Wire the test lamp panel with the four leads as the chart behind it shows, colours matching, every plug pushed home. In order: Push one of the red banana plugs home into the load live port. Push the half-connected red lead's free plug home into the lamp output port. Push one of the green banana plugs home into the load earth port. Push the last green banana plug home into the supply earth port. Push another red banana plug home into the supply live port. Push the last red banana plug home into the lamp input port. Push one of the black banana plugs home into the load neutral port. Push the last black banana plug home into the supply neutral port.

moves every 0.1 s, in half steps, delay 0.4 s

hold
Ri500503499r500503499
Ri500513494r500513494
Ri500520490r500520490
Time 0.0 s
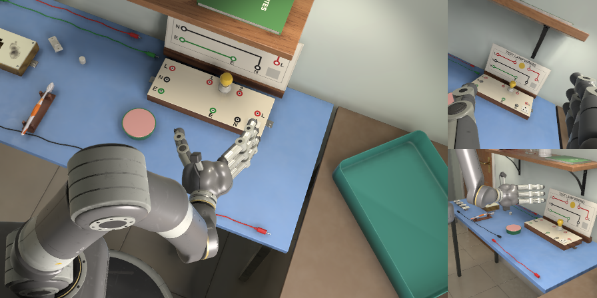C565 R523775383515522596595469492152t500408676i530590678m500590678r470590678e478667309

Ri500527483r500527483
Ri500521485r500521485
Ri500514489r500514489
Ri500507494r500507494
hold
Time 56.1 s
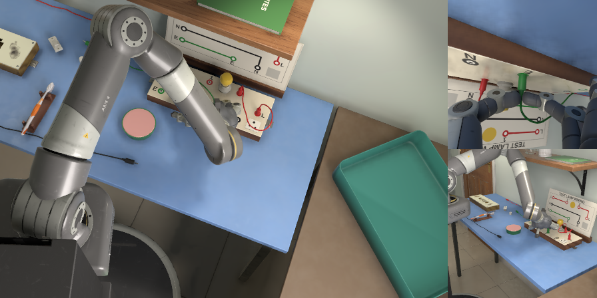C565 R525837440495562578401504490004t500484657i530617664m500511658r470612667e468720413

R433470463496492502500
R415480479495484504500
R407490496493478507500e457472494
R407498510490474508500
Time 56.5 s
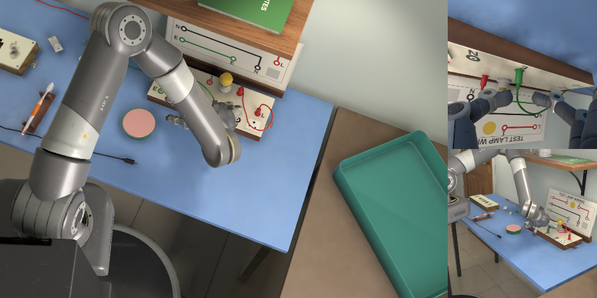C565 R524834437495562578401505490029t500473658i530623658m500525660r470623659e468717411

R407502520489472505500
R409504529489474505500
R410506537489476505500
R412506545489476502500
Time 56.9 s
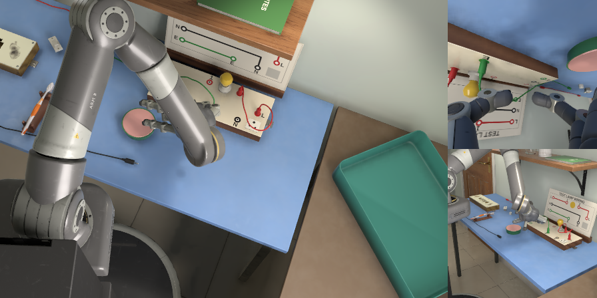C565 R504829432483566574403500478030t500472658i530623658m500525660r470624657e460708409

R414508549489478502500
R416508553490482500500e424504503
R418510557491484499500e420508502
R420510561490486498500
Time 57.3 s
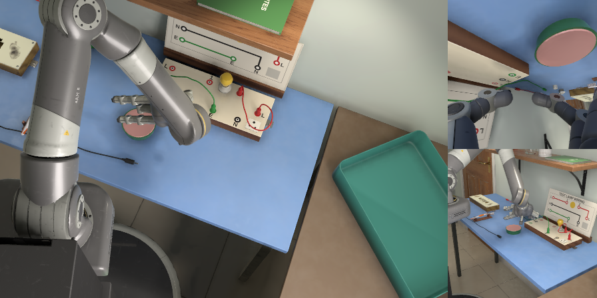C565 R483830439468570563409495460030t500472658i530623658m500525660r470624657e447704409

R423508564491490496500
R426508567493492495500
R426510570492494494500
R428512571492496494500
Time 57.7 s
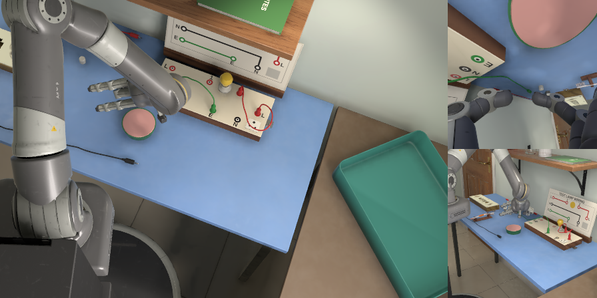C565 R465832452460575552415491448030t500472658i530623658m500525660r470624657e430705410

R431510574492498494500e436528494
R435512574493502493500
R436514577493502493500
R440518575495504494500
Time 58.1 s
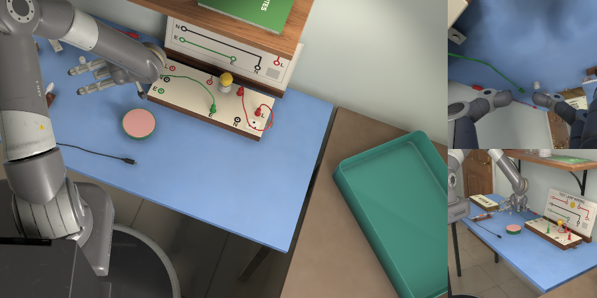C565 R448835467460580544418491443030t500472658i530623658m500525660r470624657e415708409

R449520572497504493500
R462522557498502496500
R475524539500502497500
R489516519
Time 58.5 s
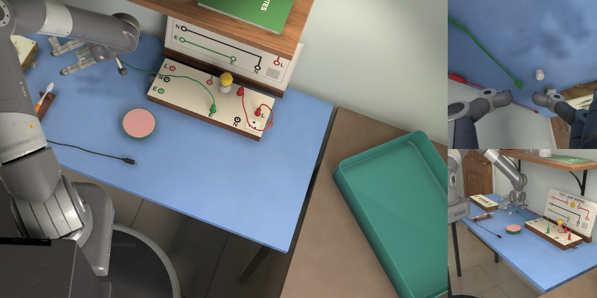C565 R434838484464585539418491444030t500472658i530623658m500525660r470624657e402715408

hold
hold
hold
hold
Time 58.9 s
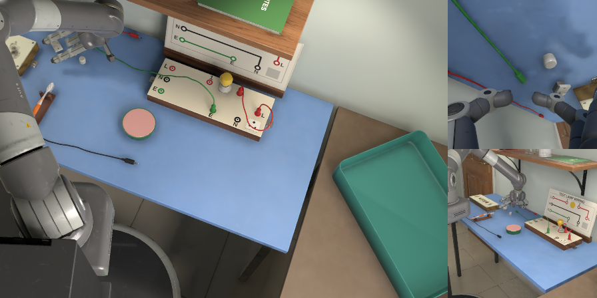C565 R426843496467586538416492446030t500472658i530623658m500526660r470624657e397723409

hold
R501510498e496512502
R501520498
R500530500499500502500
R500532500
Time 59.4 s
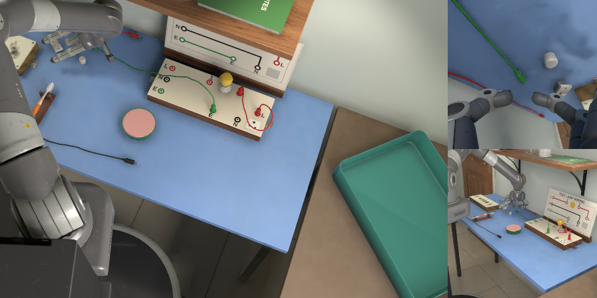C565 R426843496467586539416493446030t500472658i530623658m500526660r470624657e397724410

R501528498
R500520500
R500516500
R500512500
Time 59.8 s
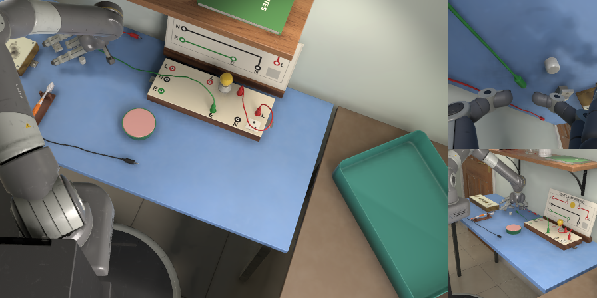C565 R426847496467586538416492446030t500472658i530623658m500526660r470624657e397727411

R500506500
hold
hold
R500506497t500507500m500495500
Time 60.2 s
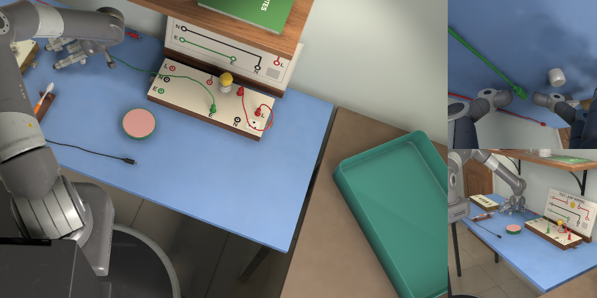C565 R426852496467586538416492446030t500472658i530623658m500526660r470624657e397730412

R500510497
Rm500495500
Rm500495500
Rm500495500
Rt500501501m500495500
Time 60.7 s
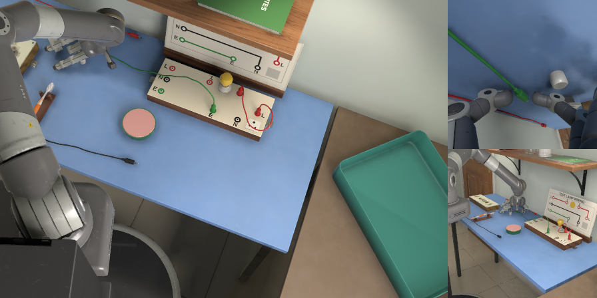C565 R426852496467586539416492446029t500473658i530624658m500525660r470624657e397731412

Rt500502501m500495500
Rt500503501m500495500
Rt500503501m500495500
Rt500501499m500496497r500500501
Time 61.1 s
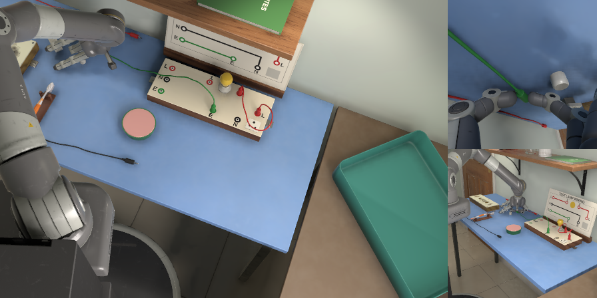C565 R427853496467586539416492446015t500479657i530624657m500518660r470624657e398731413

Rt500506497i500497503m500487492r500495504
Rt500511494i500493506m500480486r500493506
R498506499t500512493i500490508m500479486r500492506
Rt500514493m500478486r500492506
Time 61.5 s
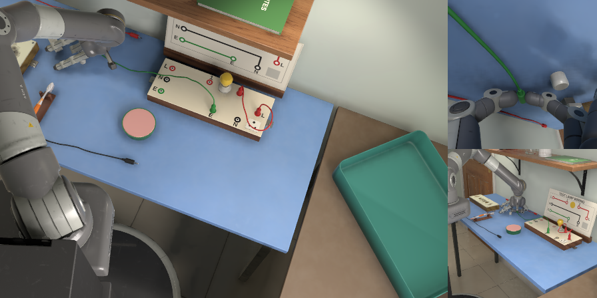C565 R427853496467586539416492446009t500481657i530624657m500514661r470624657e398731412

Ri500503497r500508494
Ri500505496r500509493
Ri500504497m500477485r500509492
Rr500504496
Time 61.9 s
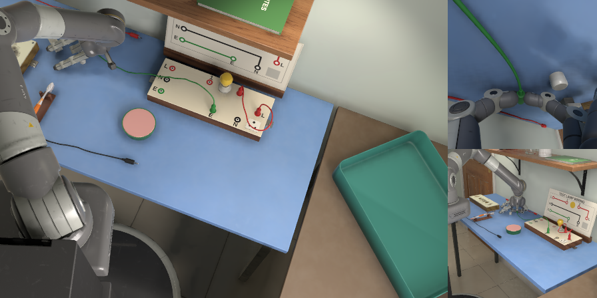C565 R426853496467586538416491446007t500482656i530623659m500512659r470618662e398731413

hold
hold
Rr500504496
hold
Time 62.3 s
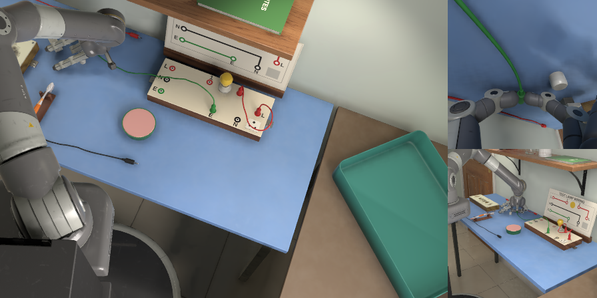C565 R426853496467586538416491446007t500482656i530626656m500512660r470623659e398731413

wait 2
R498500499
R500490497
R507474490
R516458477e495466487
R527450458
R536444445498500499500
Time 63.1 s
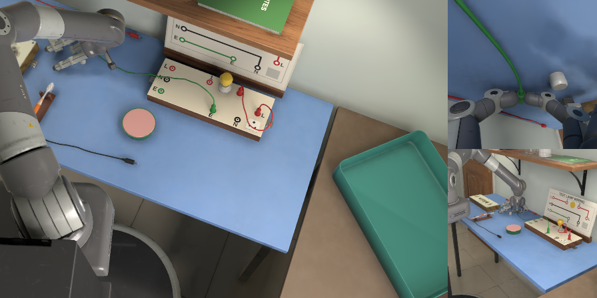C565 R426853495467586539416492446006t500482657i530626656m500512660r470625657e397731412

R546442435
R550444430498500499500
R548448429498498496500
R548448429496494492500
